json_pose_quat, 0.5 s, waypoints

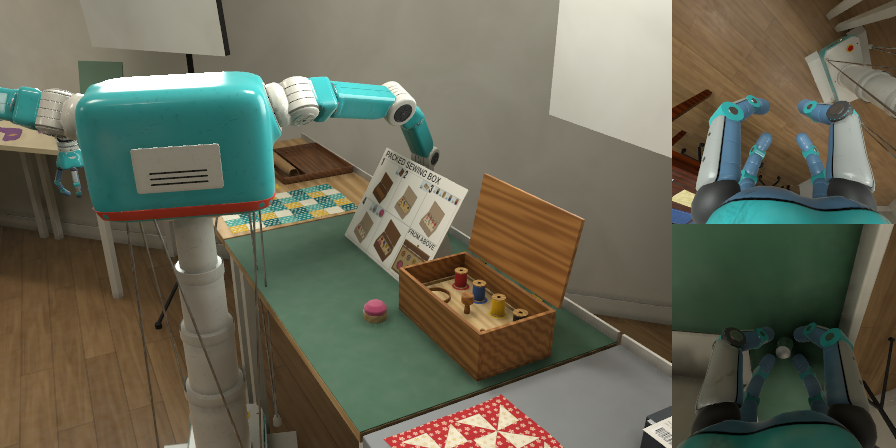R 354 -648 18, 5 16 -99, -45 -88 -17, 34, tips 0 -24 123, 24 0 123, 0 24 123, -24 0 123. L 334 362 198, 1 0 -100, 27 -96 1, 45, tips 0 29 123, 29 0 123, 0 -29 123, -30 0 123. Base. Camera -1484 -201 825, 91 -10 -40, -12 -99 -3
{"right": {"position": [0.354, -0.648, 0.018], "rotation": [0.086, -0.969, 0.231, -0.006], "gripper": 0.034, "thumb": [0.000, -0.024, 0.123], "index": [0.024, 0.000, 0.123], "middle": [0.000, 0.024, 0.123], "ring": [-0.024, 0.000, 0.123]}, "left": {"position": [0.334, 0.362, 0.198], "rotation": [0.003, 0.991, 0.136, 0.005], "gripper": 0.045, "thumb": [0.000, 0.029, 0.123], "index": [0.029, 0.000, 0.123], "middle": [0.000, -0.029, 0.123], "ring": [-0.030, 0.000, 0.123]}, "base": [0.000, 0.000, 0.000]}

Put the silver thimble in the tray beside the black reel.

{"right": {"gripper": 0.024, "thumb": [0.000, -0.019, 0.123], "index": [0.020, 0.000, 0.123], "middle": [0.000, 0.019, 0.123], "ring": [-0.020, 0.000, 0.123]}, "left": {"gripper": 0.046, "thumb": [0.000, 0.030, 0.123], "index": [0.030, 0.000, 0.123]}}
